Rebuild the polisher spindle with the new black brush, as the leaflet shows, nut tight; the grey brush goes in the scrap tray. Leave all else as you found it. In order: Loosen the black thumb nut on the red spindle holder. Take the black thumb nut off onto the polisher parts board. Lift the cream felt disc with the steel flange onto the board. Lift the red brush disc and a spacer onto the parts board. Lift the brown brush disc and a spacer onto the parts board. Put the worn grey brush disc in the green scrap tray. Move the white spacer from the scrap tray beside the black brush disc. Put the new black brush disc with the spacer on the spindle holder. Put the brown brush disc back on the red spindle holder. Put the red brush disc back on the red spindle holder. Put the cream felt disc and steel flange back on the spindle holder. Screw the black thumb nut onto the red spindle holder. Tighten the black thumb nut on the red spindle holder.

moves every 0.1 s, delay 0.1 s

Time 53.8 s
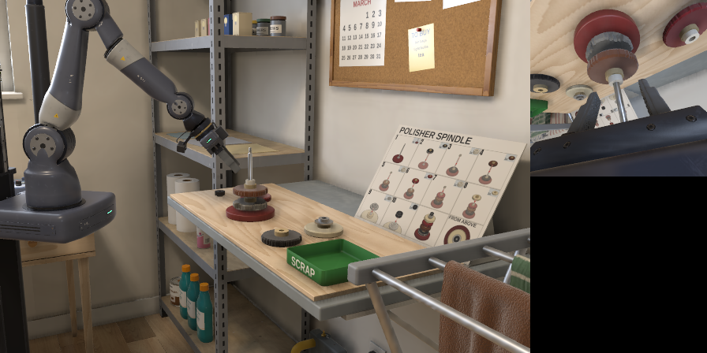C513 R480578616566575506491500600059e383473608

R500500498500501500500
hold
hold
R507508500
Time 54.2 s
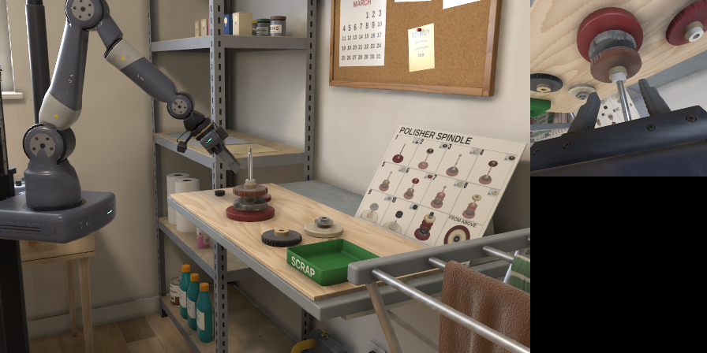C513 R480578616566575506492500600059e383473608

R515517501
R519522501
R518521501
R514516500
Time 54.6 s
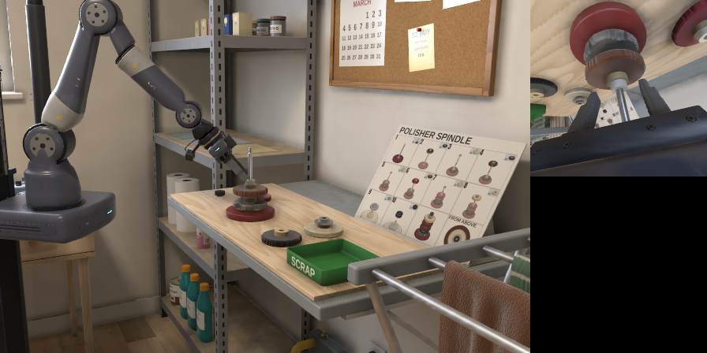C513 R487586617566575506492500600059e394478609

R508510500
R503504500
hold
hold
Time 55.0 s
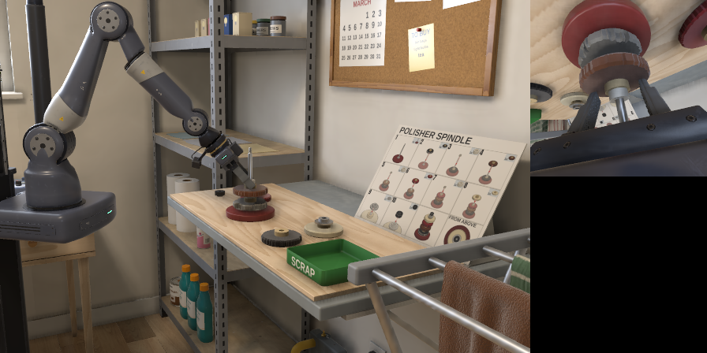C513 R490589617566575506492500600059e398480609

R499499499500500500466
hold
hold
hold
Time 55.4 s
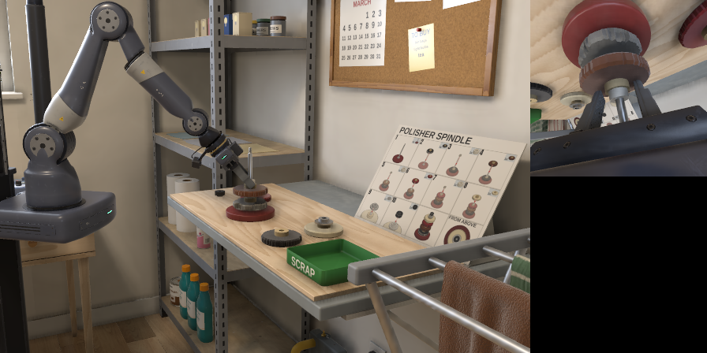C513 R490589617566575506492500600036e398480609

hold
hold
hold
R499499500500500500492
hold
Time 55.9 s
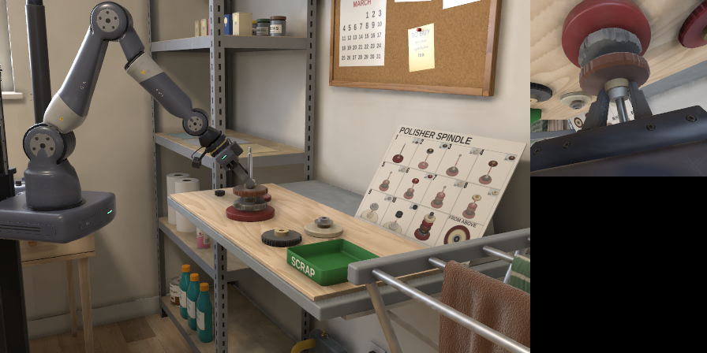C513 R490589617566575506492500600032e398480609

hold
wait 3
R499489499
R499477499
R499467499
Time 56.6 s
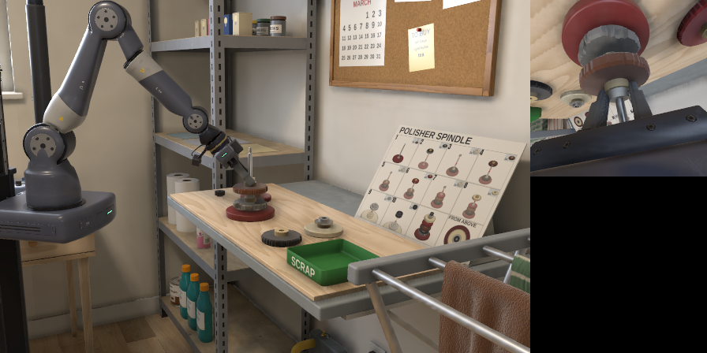C513 R490585617566575506492500600031e395478609

R499461499
R500457500
R500457500
R500459500
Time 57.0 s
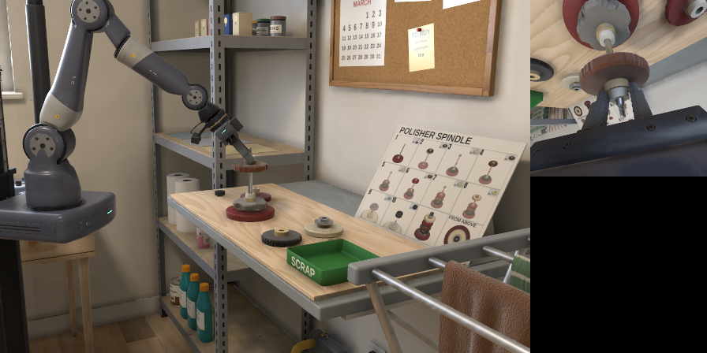C513 R490567617566575506492500600031e383473608

R499462499
R499469499
R500478499
R500489500
